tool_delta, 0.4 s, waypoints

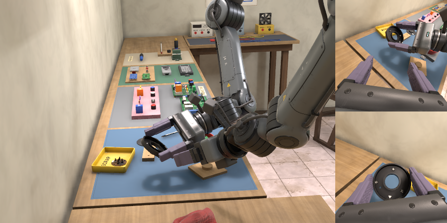R -46 442 994, -90 28 -33, -42 -40 81, 81. L 46 413 865, -54 50 68, 78 -1 63, 80. Base. Camera 544, -1 33 94, 100 4 0

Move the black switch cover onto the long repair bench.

R492495503501488510492 L500500500500500500500 B500500500
